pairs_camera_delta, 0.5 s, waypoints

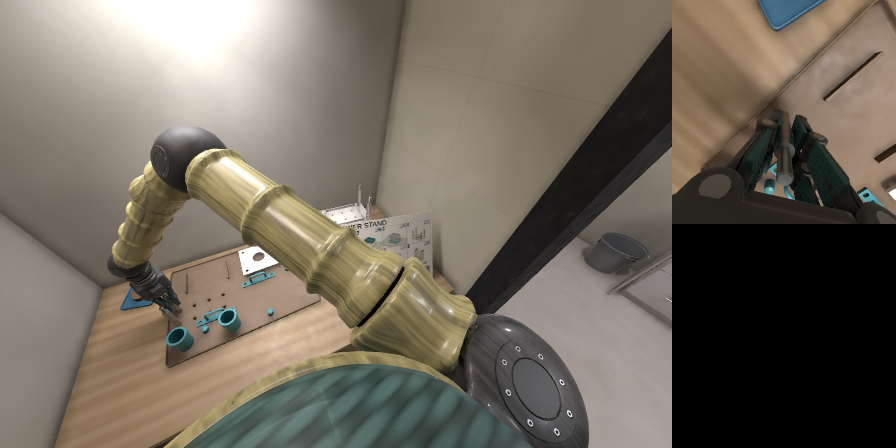R -592 276 798, 0 73 69, 56 -57 60, 14. Base. Head -36 43. Camera 828, 0 -73 -68

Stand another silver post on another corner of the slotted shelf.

position x=+11 y=-42 z=-27 rotation rx=+0.1 ry=-0.1 rz=+0.1 grip=-14 | base forward=+0 left=+0 turn_left=+0.0 | head pan=+0.1 tilt=+0.0
